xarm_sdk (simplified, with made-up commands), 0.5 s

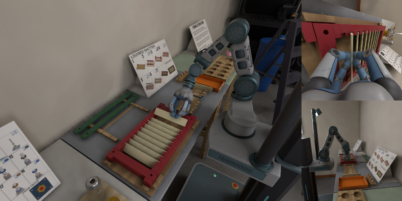R 359 93 72, 2 71 -70, 71 48 51, 7, tips 0 -13 156, 13 0 156, 0 13 156, -13 0 156. Base. Camera 84 774 696, 43 -68 -59, -84 -54 1
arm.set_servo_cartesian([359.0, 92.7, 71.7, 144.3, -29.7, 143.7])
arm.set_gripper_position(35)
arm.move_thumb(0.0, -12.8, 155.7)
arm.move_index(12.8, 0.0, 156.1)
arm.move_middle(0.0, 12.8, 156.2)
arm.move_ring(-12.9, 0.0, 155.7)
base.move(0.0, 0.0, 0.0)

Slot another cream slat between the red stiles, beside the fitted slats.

arm.set_servo_cartesian([358.7, 102.2, 62.2, 144.3, -29.7, 143.7])
arm.set_gripper_position(0)
arm.move_thumb(0.0, 9.0, 142.0)
arm.move_index(-20.5, 0.0, 131.3)
arm.move_middle(0.0, -20.4, 131.4)
arm.move_ring(18.9, 0.0, 131.8)
base.move(0.1, 0.0, 0.0)
